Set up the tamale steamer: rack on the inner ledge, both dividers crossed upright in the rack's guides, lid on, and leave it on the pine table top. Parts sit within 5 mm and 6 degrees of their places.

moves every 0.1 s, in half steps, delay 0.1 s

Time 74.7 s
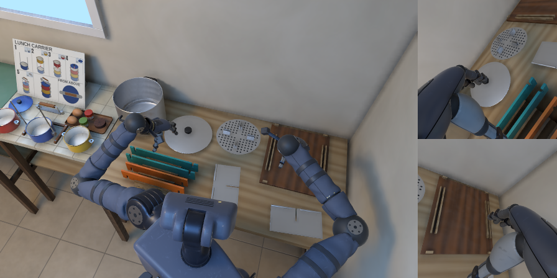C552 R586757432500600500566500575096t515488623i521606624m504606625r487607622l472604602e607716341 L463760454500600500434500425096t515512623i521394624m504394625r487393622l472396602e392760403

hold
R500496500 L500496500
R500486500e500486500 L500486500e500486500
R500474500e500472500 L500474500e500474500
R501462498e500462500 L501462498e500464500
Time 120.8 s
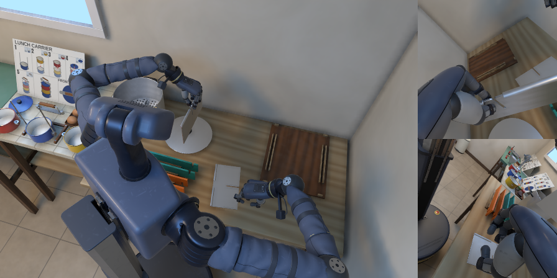C552 R540771389486599504404486524010t517529607i518565608m506543574r490540566l479539559e581706311 L487742484506599491401508515000t514461624i517450625m506455563r490457556l478458551e385706480

L511500502
R507504500 L511500502t505479491i504521490
R506502499
hold
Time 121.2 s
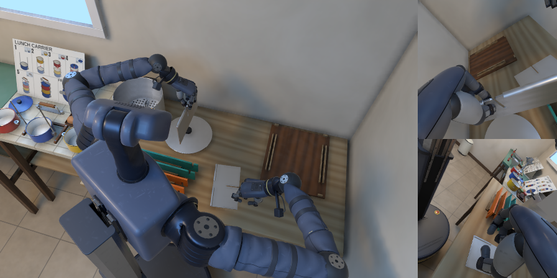C552 R541772390486599504404485523010t517529607i518565608m506543574r490540566l479539559e581706311 L488742484506599490401507514000t515461624i517450625m506455563r490457556l478458551e384706479

hold
hold
hold
hold
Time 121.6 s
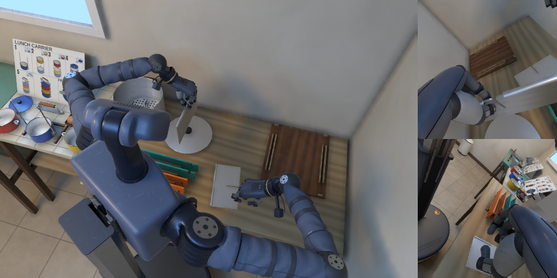C552 R540772390486599504404486523010t517529607i518565608m506543574r490540566l479539559e581706311 L487742484506599491401507514000t515461624i517450625m506455563r490457556l478458551e384706479

L481500519 B500500500
L454500540
L432500559499498502500
L421500569
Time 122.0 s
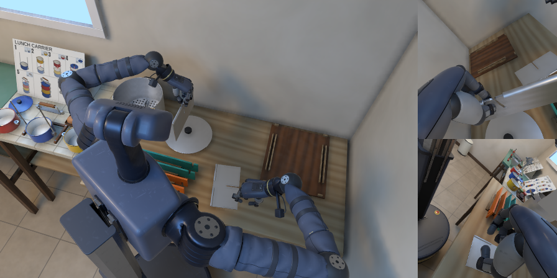C552 R540772389486599504404485523010t517529607i518565608m506543574r490540566l479539559e581706311 L479742492505599490401507514000t515461624i517450625m506455563r490457556l478458551e378702476

L418502574499498502500
L418502574
L418502574501498503500
L418502574t506479491
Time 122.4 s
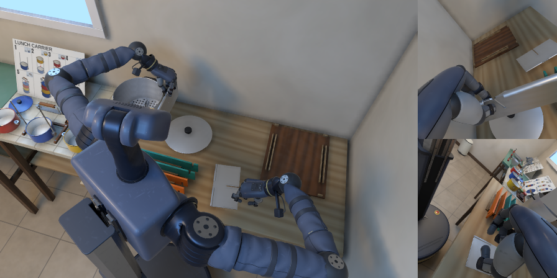C552 R540772390486599504404485523010t517529607i518565608m506543574r490540566l479539559e581706311 L461743508504599490401506512000t515461624i517450625m506455563r490457556l478458551e371696472

L418502574499498502500
L417502575499498502500
L417502575499498502500
L419504572
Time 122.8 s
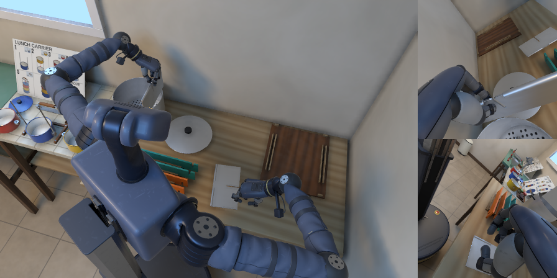C552 R540772390486599504404485523010t517529607i518565608m506543574r490540566l479539559e581706311 L443744524504599489401505511000t515461624i517450625m506455563r490457556l478458551e371695472

L423502570501498503500
L429500564500498504500
L442500551
L459502538
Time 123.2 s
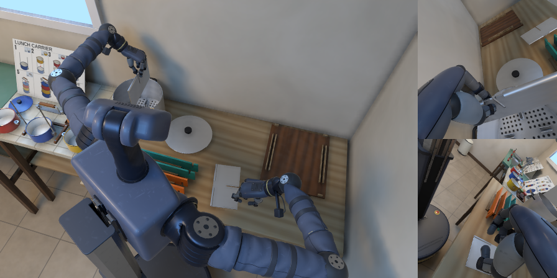C552 R540772390486599504404485523010t517529607i518565608m506543574r490540566l479539559e581706311 L427744538503599489401504510000t515461624i517450625m506455563r490457556l478458551e376700475

L480500521
L495498504
hold
hold
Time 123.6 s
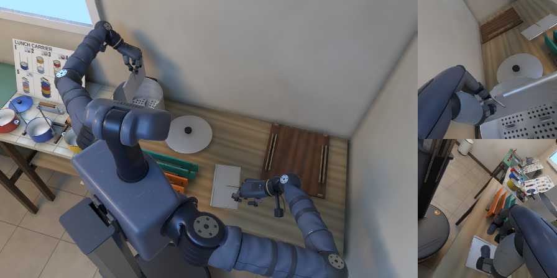C552 R540772390486599504404485523010t517529607i518565608m506543574r490540566l479539559e581706311 L425745540503599489401504510000t515461624i517450625m506455563r490457556l478458551e379701477

hold
hold
hold
L500498500
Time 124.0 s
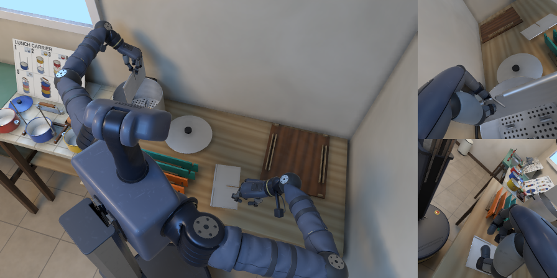C552 R540772390486599504404485523010t517529607i518565608m506543574r490540566l479539559e581706311 L425745540502599489401504510000t515461624i517450625m506455563r490457556l478458551e378701477

hold
hold
L501510498500502500500
L499524497500504500500
L498534499e501502498
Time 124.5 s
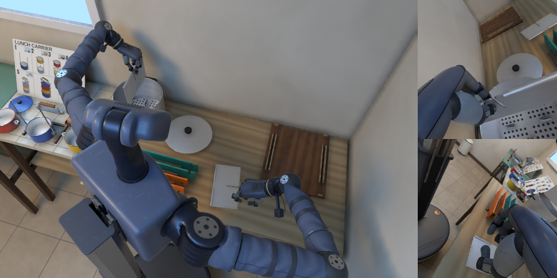C552 R540772390486599504404485523010t517529607i518565608m506543574r490540566l479539559e581706311 L425746540502599489401504511000t515461624i517450625m506455563r490457556l478458551e379702477

L498536499500502500500
L500538500
L501546498
L501558498
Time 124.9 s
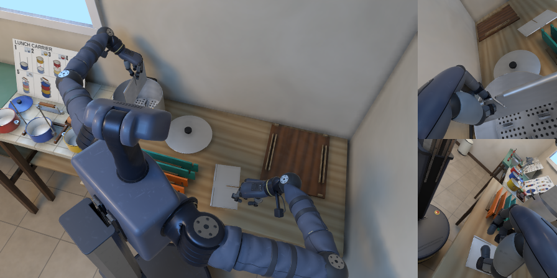C552 R540772390486599504404485523010t517529607i518565608m506543574r490540566l479539559e581706311 L425755540502599489401504512000t515461624i517450625m506455563r490457556l478458551e380704477

L498570499
L500576500
L500572500
L501560498
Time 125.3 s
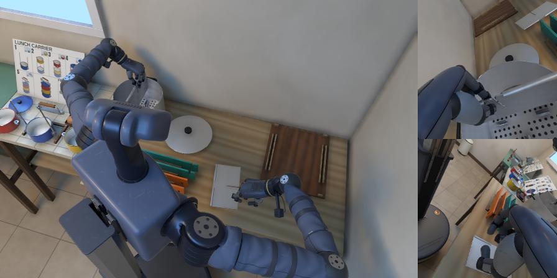C552 R540772390486599504404485523010t517529607i518565608m506543574r490540566l479539559e581706311 L425770540502599489401504512000t515461624i517450625m506455563r490457556l478458551e383711477

L499544497
L498524499
L500506500
hold
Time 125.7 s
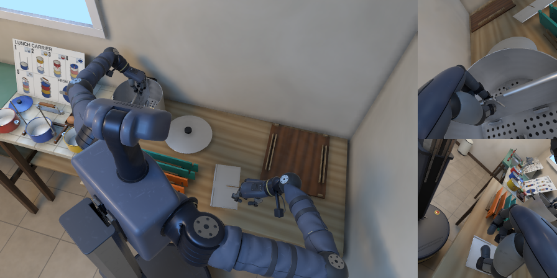C552 R540772390486599504404485523010t517529607i518565608m506543574r490540566l479539559e581706311 L425779540502599489401504512000t515461624i517450625m506455563r490457556l478458551e386714478

hold
hold
hold
L500500500
L500506500
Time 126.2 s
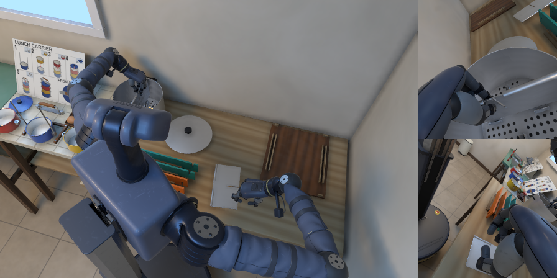C552 R540772390486599504404485523010t517529607i518565608m506543574r490540566l479539559e581706311 L425779540502599489401504512000t515461624i517450625m506455563r490457556l478458551e386714478

L501508498
L501510498500502500500
L501510498
L500510500
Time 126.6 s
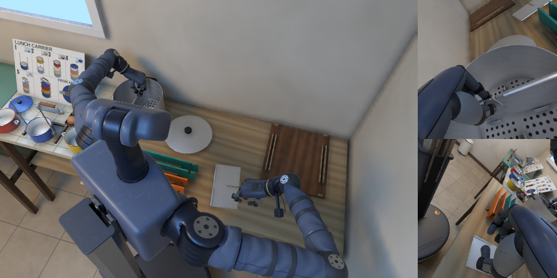C552 R540772390486599504404485523010t517529607i518565608m506543574r490540566l479539559e581706311 L425781540502599489401504513000t515461624i517450625m506455563r490457556l478458551e387715478

L500508500
L500508500
L500510500
L501510498
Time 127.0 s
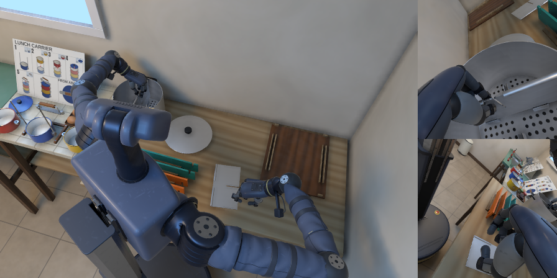C552 R540772390486599504404485523010t517529607i518565608m506543574r490540566l479539559e581706311 L425784540502599489401504513000t515461624i517450625m506455563r490457556l478458551e389716478

L501510498
L498510499
L498510499
L500510500
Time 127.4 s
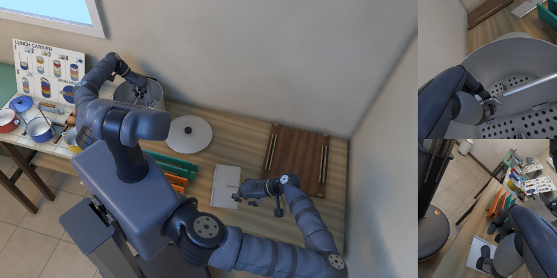C552 R540772390486599504404485523010t517529607i518565608m506543574r490540566l479539559e581706311 L424786540502599489401504513000t515461624i517450625m506455563r490457556l478458551e390718478

L501508498
L501506498
hold
hold
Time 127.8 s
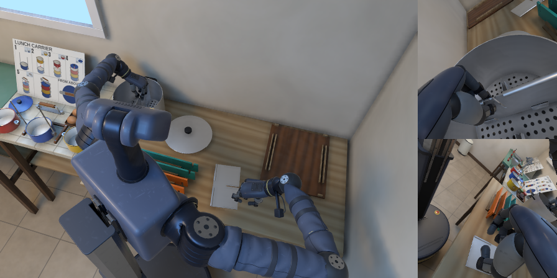C552 R540772389486599504404485523010t517529607i518565608m506543574r490540566l479539559e581706311 L425787540502599489401504513000t515461624i517450625m506455563r490457556l478458551e391718478

hold
L500500500
hold
hold
hold
L500498500
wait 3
L500500500t505482493i503518492
Lt502492497i501508497
Lt500501500i500499500
Lt500502500i500498500
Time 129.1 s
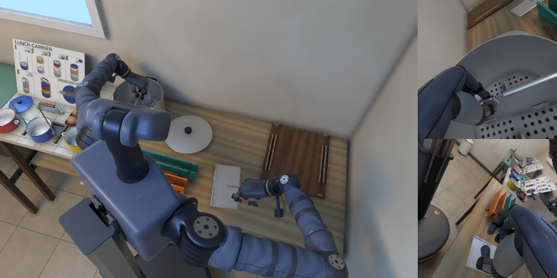C552 R540772389486599504404485523010t517529607i518565608m506543574r490540566l479539559e581706311 L425787540502599489401504513000t515462624i517449625m506455563r490457556l478458551e391718478

Lt500503500i500497500
Lt500503500i499497500
Lt500509500i498487500m500501504r500501504l500501501
Lt500506500i498489500l500502505
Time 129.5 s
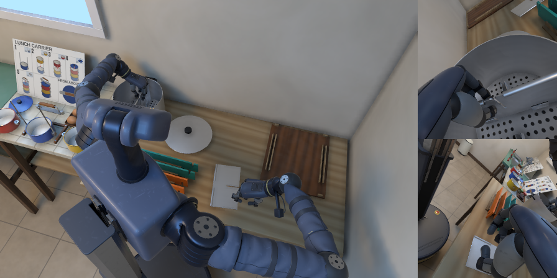C552 R540772390486599504404485523010t517529607i518565608m506543574r490540566l479539559e581706311 L425787540502599489401504513001t515466624i516445625m506455563r490457556l478458551e391718478

Li499492500m500502505r500503504l500501504
Lm500500506r500501505l500501502
L500498500m500500505r500501505l500500502
L500480500m500499504r500500504
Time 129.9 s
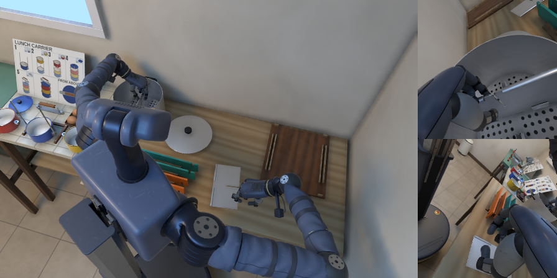C552 R540772390486599504404485523010t517529607i518565608m506543574r490540566l479539559e581706311 L425787540502599489401504513010t515471624i515435626m506457570r490460562l478460555e391718478

L498454499
L498430499m500500502r500500501l501500502
L498418499
L501424498
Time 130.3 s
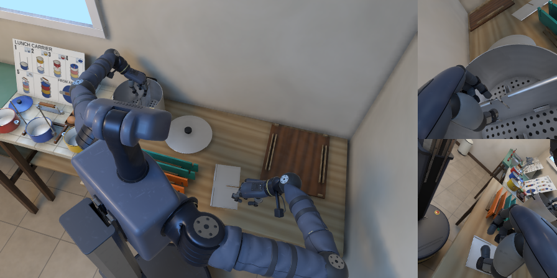C552 R540772390486599504404485523010t517529607i518565608m506543574r490540566l479539559e581706311 L425776540502599489401503513011t515471624i515435626m506457574r490460565l478460558e384712477

L501442498l500501501
L500466500
hold
hold
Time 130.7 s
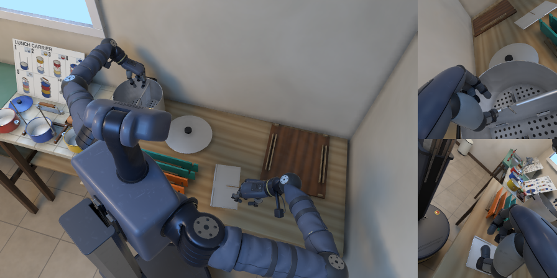C552 R540772389486599504404485523010t517529607i518565608m506543574r490540566l479539559e581706311 L425766540502599489401503513010t515471624i515435626m506457574r490460566l478461559e382709477

hold
R486514515499498497500t500499500i499501500 L513480491499500497500t500503500i500497500
R474530531498498492500 L527462479500500493500t500511500i500489500
R462544545497496489500 L551474464501500491500
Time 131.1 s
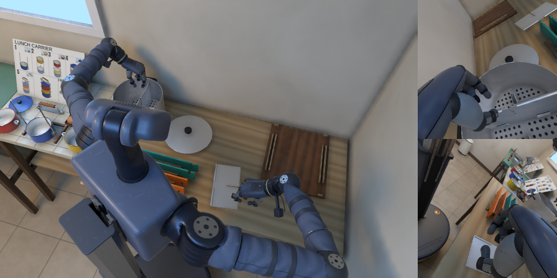C552 R538774392487599503403487522011t517528606i517566608m506543574r490540566l479539559e581708316 L427763539504599489401505513013t515473624i515433626m506457574r490460566l478461559e379707476

R454552554497496486500 L574498447501500491500
R448556560498496485500 L587510437501500491500
R448556560498496485500 L588510435502500489500e480480490
R448558560498496485500 L588512435502498489500
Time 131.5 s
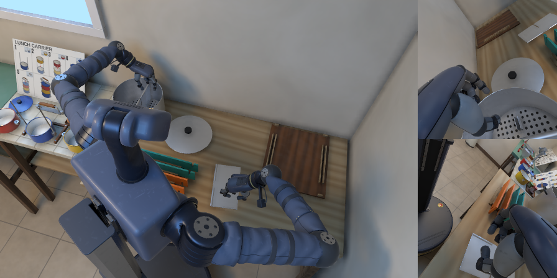C552 R529785403498600500402498519012t517528607i517566608m506543574r490540566l479539559e580713335 L443762528509599490401511513027t515482624i515424626m506457574r490460566l478461559e374703473

R448558560498496485500 L588512435502498489500
R448558560499496483500 L588512435500500488500
R452560557499496483500 L590510436500500488500
R461564547498496485500 L588512435501500491500
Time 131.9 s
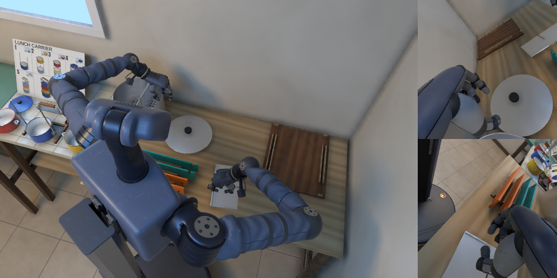C552 R518798416510600498402510516012t517528607i517566608m506543574r490540566l479539559e573720355 L462764514517598491402518513027t515482624i515424626m506457574r490460566l478461559e374705473

R471566531500496486500 L588510435501500491500
R485558516500498488500 L588508435502498489500
R494544506500498493500 L589508433502498489500e527530510
R499522502 L589510433502500489500e535532512
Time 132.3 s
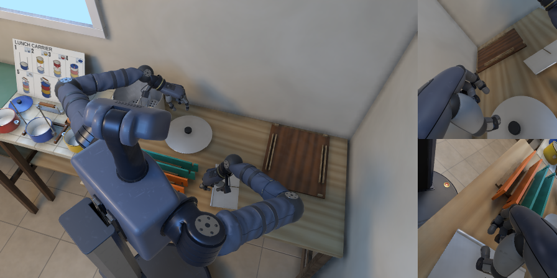C552 R513811422519598497403519514012t517528607i517566608m506543574r490540566l479539559e566726364 L481767500523597492404524512027t515482624i515424626m506457574r490460566l478461559e379712474

L588508435502500489500
L588510435502500489500
L588510435502500489500
L588510435501498491500
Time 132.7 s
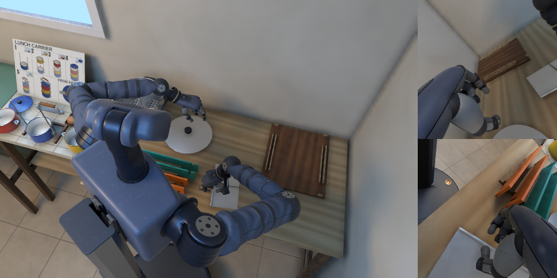C552 R513813422520598497403520513012t517528607i517566608m506543574r490540566l479539559e566726364 L501769486530595493406531513027t515482624i515424626m506457574r490460566l478461559e389721477

L586510434501498491500
L585516436502498489500
L581528440502500489500
L564550451502500489500
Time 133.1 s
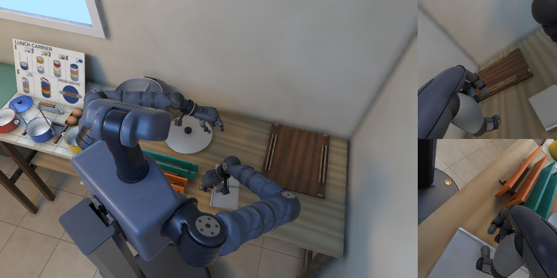C552 R513813422520598497403520513012t517528607i517566608m506543574r490540566l479539559e566726364 L520772472537593494408537512027t515482624i515424626m506457574r490460566l478461559e403732476

L543568466502498489500
R498500499 L522566481503498492500
L507552493502498494500
L501530498
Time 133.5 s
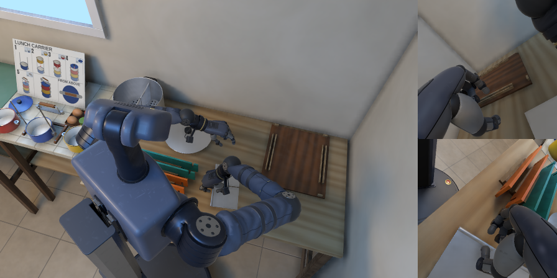C552 R513813422520598497403520513012t517528607i517566608m506543574r490540566l479539559e566726364 L528785466543590496410543512027t515482624i515424626m506457574r490460566l478461559e408740472

L500510500501500498500
L500500500
hold
R500504500
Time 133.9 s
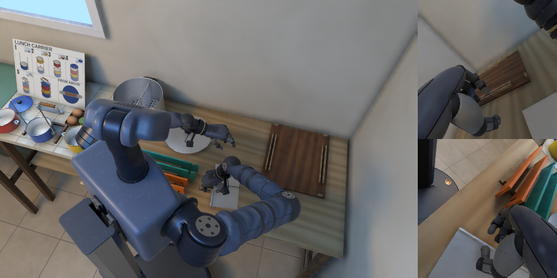C552 R513813422520598497403520513012t517528607i517566608m506543574r490540566l479539559e566726364 L528787466544590496411544512027t515482624i515424626m506457574r490460566l478461559e408741471

R500522500501500498500
R500540500e487514506
R501544498
R502536501
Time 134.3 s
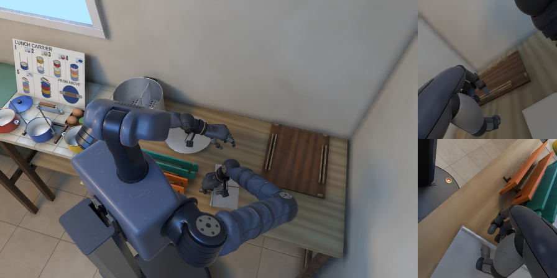C552 R513820422520598497403521513012t517528607i517566608m506543574r490540566l479539559e563729365 L528787466544590496411544512027t515482624i515424626m506457574r490460566l478461559e408740471

R500534500
R500530500
R500518500
hold
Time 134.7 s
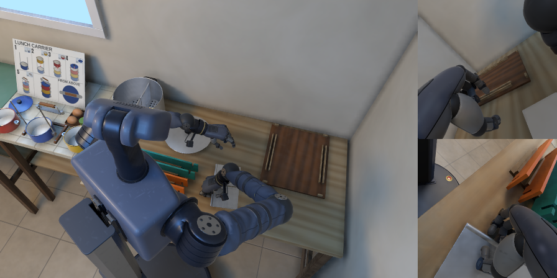C552 R513825422520598497403520513011t517528607i518565607m506543574r490540566l479539559e561732365 L528787466544590496411544512027t515482624i515424626m506457574r490460566l478461559e408740471

Ri500501501
hold
Rt500504500i500497501
R504504498t500505500i500496501
hold
Rt500503500i500496501
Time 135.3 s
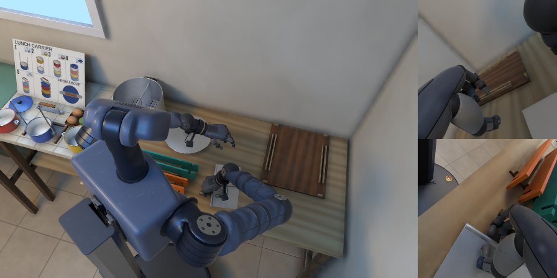C552 R513825422520598498403520513006t517531606i518562607m506543574r490540566l479539559e561732365 L528787466544590496411544512027t515482624i515424626m506457574r490460566l478461559e408740471

Ri500496500
Rt500502500i500498500
Rt501503500i500501500
hold
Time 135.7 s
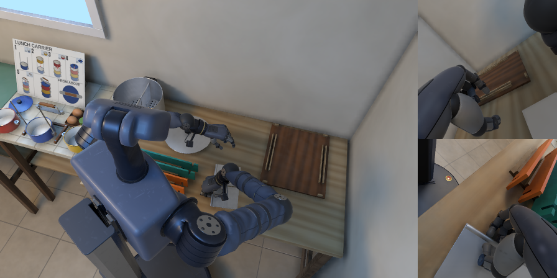C552 R513825422520598498403520513003t517534606i518560608m506543574r490540566l479539559e561732365 L528787466544590496411544512027t515482624i515424626m506457574r490460566l478461559e408740471

Rt501503500
hold
Rt500502501
Rt500502501
hold
Rt501502498i501495497m500500499r500500499l500500499
R501506498t501508495i502489494m500500497r500500497l500500497
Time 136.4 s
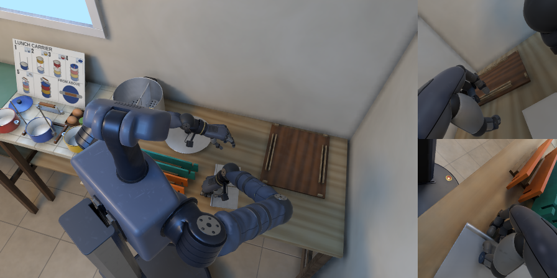C552 R513825422520598498403520514001t517537606i518562608m506543574r490540566l479539559e561732365 L528787466544590496411544512027t515482624i515424626m506457574r490460566l478461559e408740471

Rt502513492i503485491l501500497
R503502499i503487493m500500497r500500497
R503496499498500496500m500500497r500500497l501501498
R502492497499500494500t501513493i500487493m500500497l500500498
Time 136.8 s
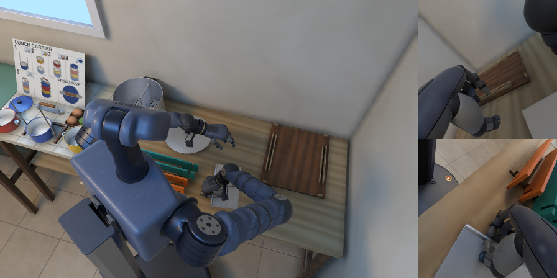C552 R513825422520598497403520514000t519538605i524558607m506543570r490540562l479539556e561732366 L528787466544590496411544512027t515482624i515424626m506457574r490460566l478461559e408740471

R501484498t501514492i495488493m500500497r500500497l500500498
R504480498500500504500t502509496i497494499m500500497r500500497l500500498
R507474500501500517500t502510495i498492497m500500497l500501498
R507476500503500521500t501500503i497499503m500500507r499500507l500499506
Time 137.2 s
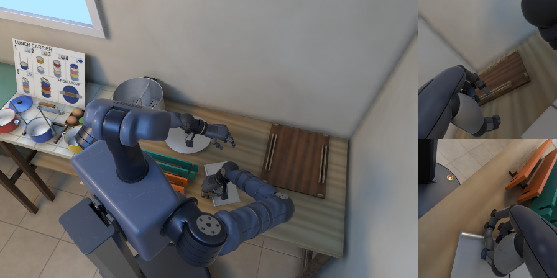C552 R514822422519598497403520513000t517543604i523552605m506543566r491540559l479540553e563730364 L528787466544590496411544512027t515482624i515424626m506457574r490460566l478461559e408740471

R506486499503500514500t501498502i497500502
Rt502504498i500496499m500501505r500501504l500500504
Rt503512493i502490494m500501498r500501498l500501498
Ri502490493m500500498r500500498l501500498
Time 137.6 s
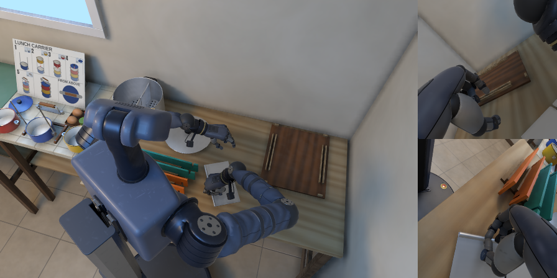C552 R514819422511599499402511514000t517542606i519552607m507544573r490540565l479539559e564731361 L528787466544590496411544512027t515482624i515424626m506457574r490460566l478461559e408740471

R498488499499492497500t502509494i501493495 L486500500500492500500
R498472499500482496500t501498500i500503499m500499501r500500501l501500501 L468500501500480500500
R497470501500472493500t501487501i499513501m500500502r500500502l500500502 L451500502500468500500
R495480497499462490500t500486501i498514501r500500502 L440500505500462500500
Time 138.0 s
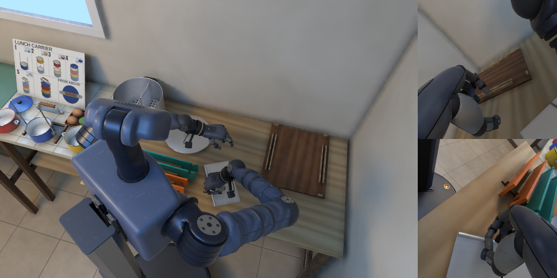C552 R514816422513599500401513505000t517541605i519554606m507543571r490540564l479539558e565728363 L524787466544590500410544503027t515482624i515424626m506457574r490460566l478461559e400746464

R494490498499462490500t500488502m500500502r500500502l500500502 L445500508500464500500
R496494500499470490500t500495500l500500501 L458500507502472501500
R500496500499482494500 L476500504502482501500
hold
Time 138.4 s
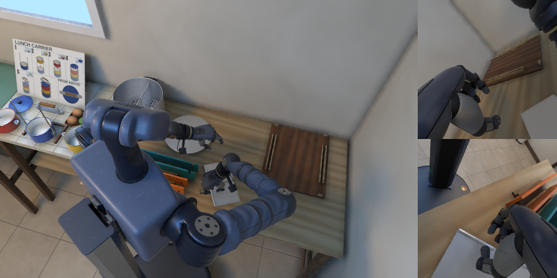C552 R513813422520598504404520481012t517528607i517567607m507543574r490540566l479539560e563726369 L513787468543590510412544483027t515482624i515424626m506457574r490460566l478461559e392754450

hold
Ri500499500
hold
R497492505501500498500 L495494490501500491500
